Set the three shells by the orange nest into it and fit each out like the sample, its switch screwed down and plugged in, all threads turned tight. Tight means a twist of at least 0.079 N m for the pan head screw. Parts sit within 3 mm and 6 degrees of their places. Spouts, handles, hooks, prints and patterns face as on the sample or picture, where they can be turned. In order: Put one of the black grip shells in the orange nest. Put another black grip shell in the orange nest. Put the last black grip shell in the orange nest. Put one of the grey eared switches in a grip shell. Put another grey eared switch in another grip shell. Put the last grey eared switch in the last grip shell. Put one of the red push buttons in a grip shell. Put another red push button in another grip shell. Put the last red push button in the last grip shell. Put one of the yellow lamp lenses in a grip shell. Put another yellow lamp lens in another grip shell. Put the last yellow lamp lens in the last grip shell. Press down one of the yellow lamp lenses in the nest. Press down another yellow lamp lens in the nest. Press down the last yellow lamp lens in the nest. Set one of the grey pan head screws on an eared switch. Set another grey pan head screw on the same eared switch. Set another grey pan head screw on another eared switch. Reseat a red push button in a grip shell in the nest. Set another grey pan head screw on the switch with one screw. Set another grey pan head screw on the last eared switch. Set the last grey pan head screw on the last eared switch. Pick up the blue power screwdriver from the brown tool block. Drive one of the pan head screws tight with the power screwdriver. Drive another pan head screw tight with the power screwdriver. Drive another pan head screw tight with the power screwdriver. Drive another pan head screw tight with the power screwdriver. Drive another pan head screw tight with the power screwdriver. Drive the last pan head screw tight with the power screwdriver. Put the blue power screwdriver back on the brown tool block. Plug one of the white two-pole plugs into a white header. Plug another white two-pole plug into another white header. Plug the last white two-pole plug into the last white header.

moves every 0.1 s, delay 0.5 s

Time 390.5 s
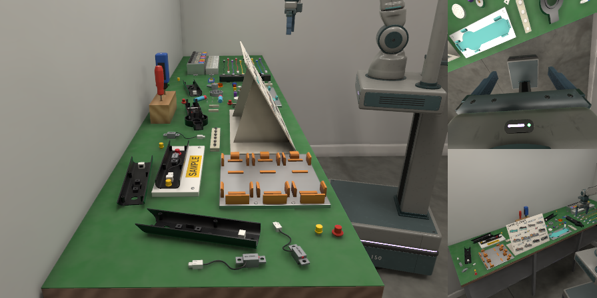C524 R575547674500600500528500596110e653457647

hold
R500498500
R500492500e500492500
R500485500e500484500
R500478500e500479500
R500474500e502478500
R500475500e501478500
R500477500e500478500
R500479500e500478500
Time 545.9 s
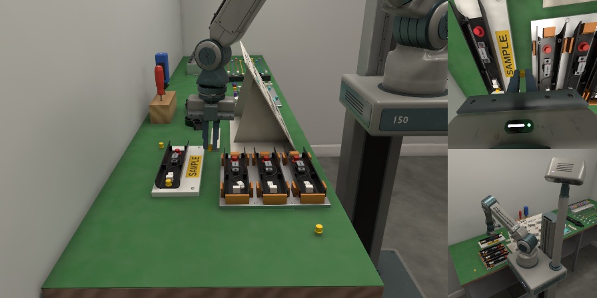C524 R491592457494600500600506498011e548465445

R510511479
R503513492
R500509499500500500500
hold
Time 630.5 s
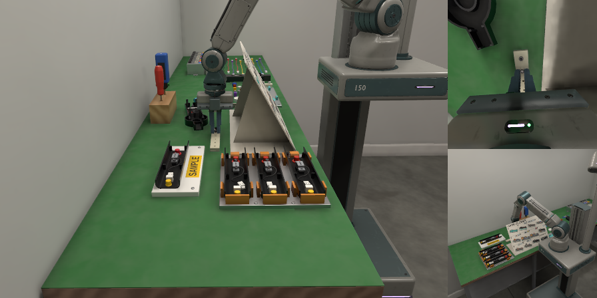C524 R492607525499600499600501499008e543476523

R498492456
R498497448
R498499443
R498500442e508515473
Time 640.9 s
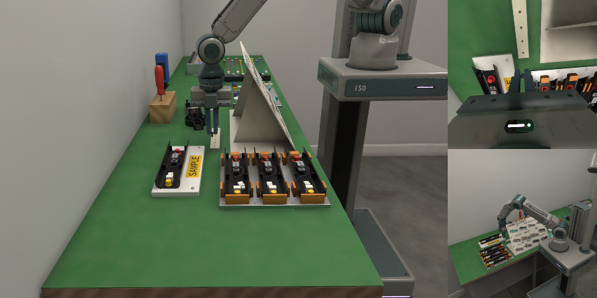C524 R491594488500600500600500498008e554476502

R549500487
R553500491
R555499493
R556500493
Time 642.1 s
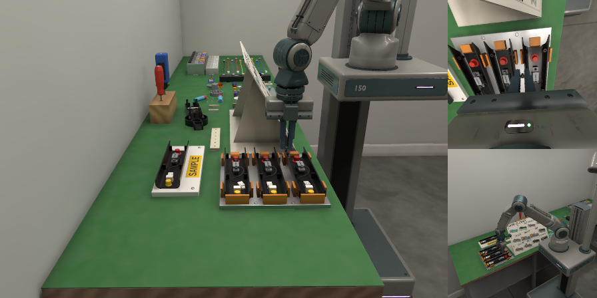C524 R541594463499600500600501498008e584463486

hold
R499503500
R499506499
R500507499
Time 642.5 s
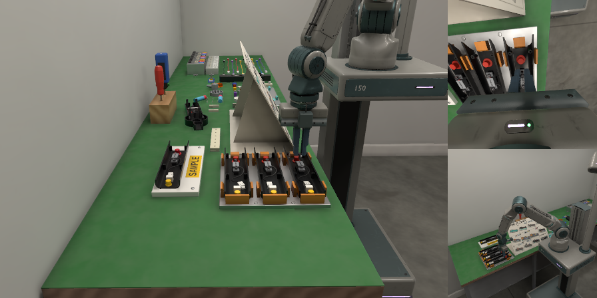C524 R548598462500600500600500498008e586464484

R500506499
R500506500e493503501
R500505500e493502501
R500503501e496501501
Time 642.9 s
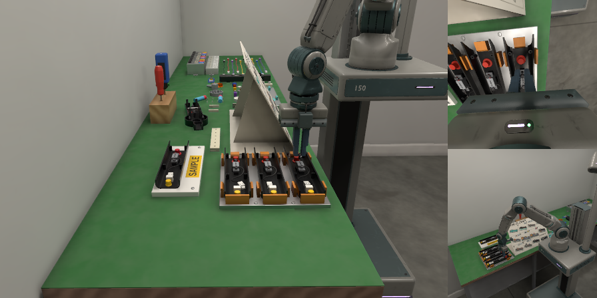C524 R547599462500600500600500498008e586464484

R500501500e499501500
Re500501500
hold
R500501500500500500510
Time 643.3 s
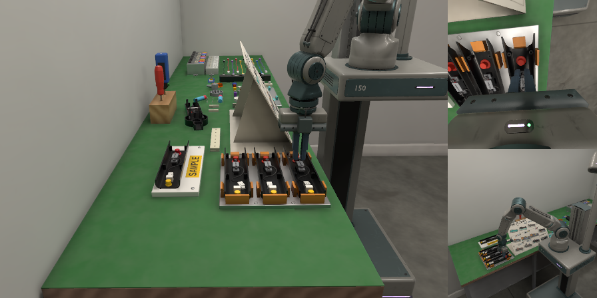C524 R547602462500600500600500498008e584466484

R500501500500500500507
hold
hold
R500499501
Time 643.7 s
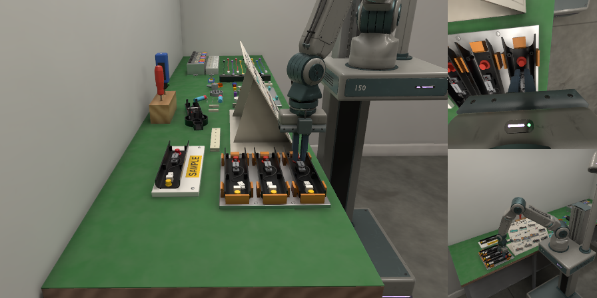C524 R547602462500600500600500498008e583466484

R500494501
R499486500
R500472500
R500459500
R500449500
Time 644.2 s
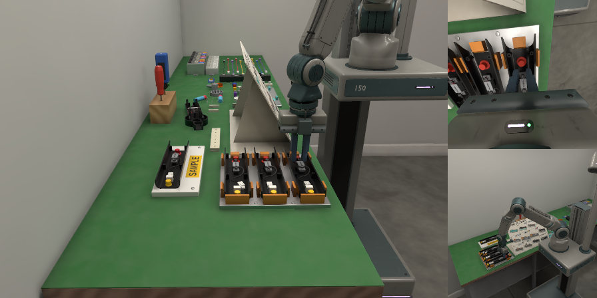C524 R547602462500600500600500498015e583467484

R500445500500500500540
R500444501500499500540
R498445502500499500540
R495449506501498500511
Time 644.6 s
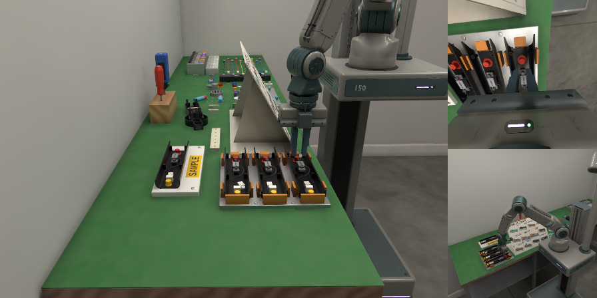C524 R547596462500600500600500498015e586462486

R491454510501496500500
R487460516501494499500
R483464521501493499500
R478469526501492500500
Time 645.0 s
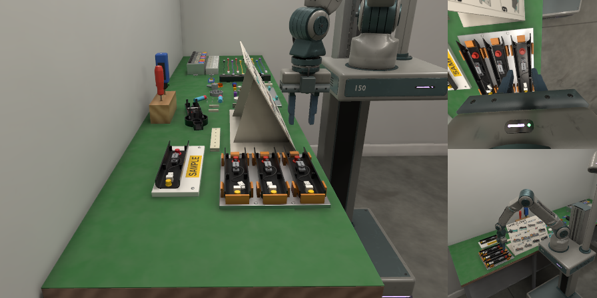C524 R547574462499600500600501499053e595449494

R474474531501490500500
R471479536501487500500
R467483540501486500500
R465486542502486501500
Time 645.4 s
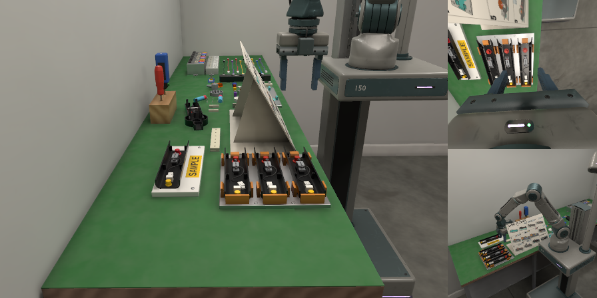C524 R544554466500600500600500504064e600441505

R465488543502486501500
R465491542502485501500
R465494543501485500500
R465497543501485500500
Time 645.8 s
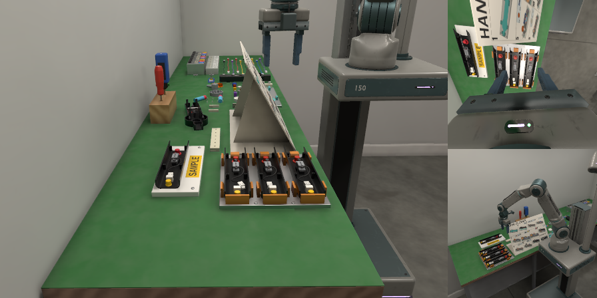C524 R534543479500600501598500519064e598436514

R464500544501485501500
R464502543502485501500
R464505543502485501500
R464507543501485501500
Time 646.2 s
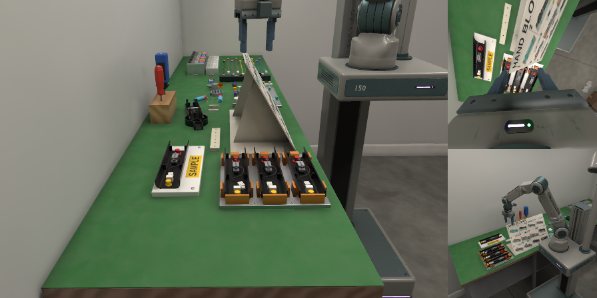C524 R520538497498600503592500539064e592435520

R464507544501485502500
R464506545501485502500
R464507544501485501500e470513520
R464508544501485501500
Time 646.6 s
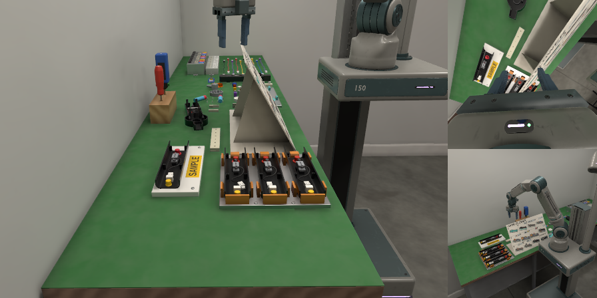C524 R505537516497600504582500558064e583438524

R464508544501485502500
R464507543501485502500
R464506543501485502500
R464507544500485501500
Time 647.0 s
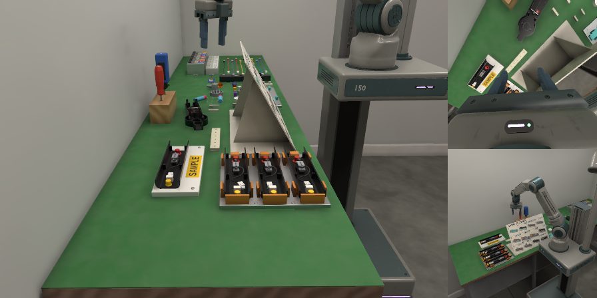C524 R490540534494600505567500574064e572442530

R464507543500485501500
R464507543501485502500
R464508543501485502500
R465508543500485502500
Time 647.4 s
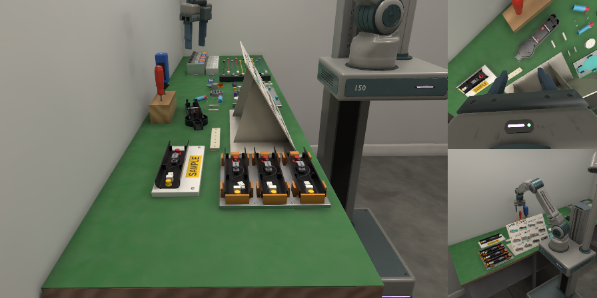C524 R475543553492600505549500587064e559449539

R465508543500485502500
R470508537500487502500
R476509529500490501500
R485506515500494501500
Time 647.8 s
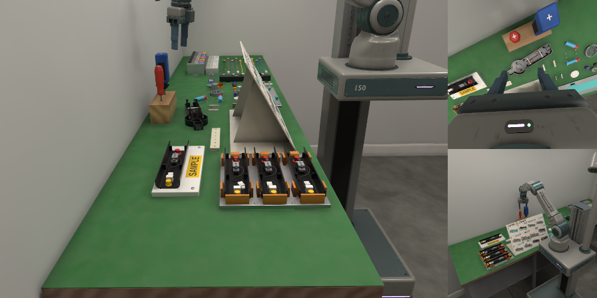C524 R460546571490599503529500596064e548460551

hold
hold
hold
hold
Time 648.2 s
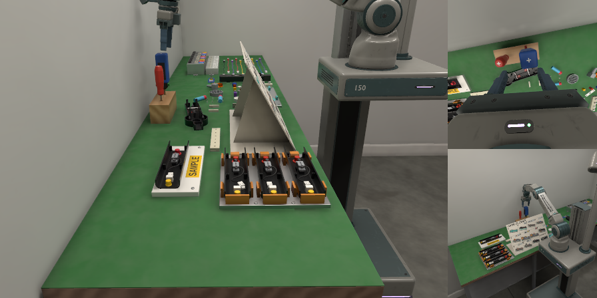C524 R446550589487599501508500600064e537477565

hold
R499511499500500501492
R497523498501499501500
R497530498
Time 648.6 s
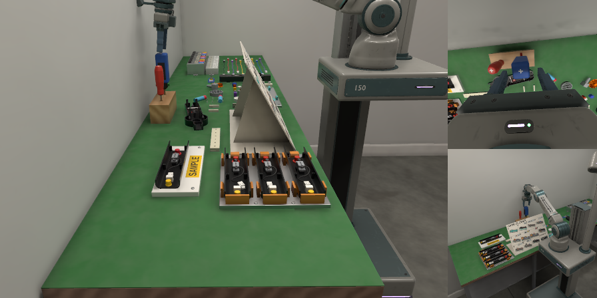C524 R443551593487599500503500600064e535485569

R499530499500500500500
R501530500
R500528501
R500522500
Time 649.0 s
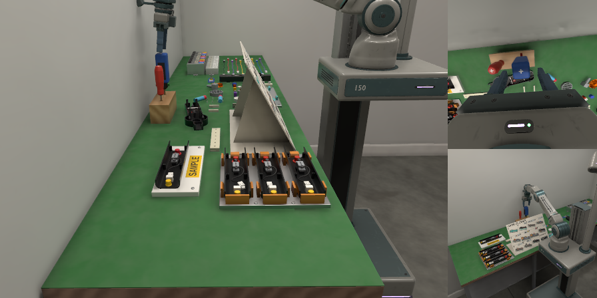C524 R443552593486599500503500600064e535485569

R500516500
R500507500
R500503500
hold
